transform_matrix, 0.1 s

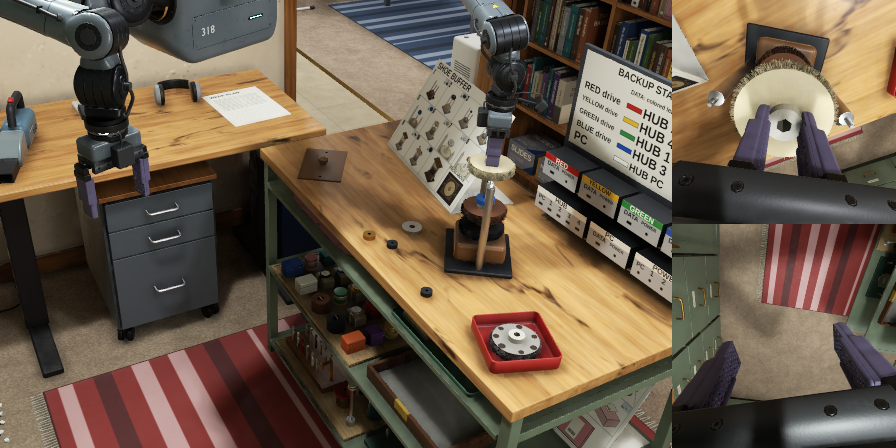R 300 -463 394, 0 0 -100, 0 100 0, 94. L 562 344 273, 0 0 -100, 56 -83 0, 29. Base. Camera 1340 -1090 1099, -55 64 -54, 74 67 3
right matrix: -1.000 -0.001 -0.001 0.300 -0.001 1.000 0.000 -0.463 0.001 0.000 -1.000 0.394; gripper: 0.094
left matrix: 0.830 0.558 0.002 0.562 0.558 -0.830 -0.004 0.344 0.000 0.004 -1.000 0.273; gripper: 0.029
base: 0.000 0.000 0.000

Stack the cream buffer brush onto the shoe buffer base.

left matrix: 0.830 0.558 0.002 0.561 0.558 -0.830 -0.004 0.345 0.000 0.004 -1.000 0.271; gripper: 0.000
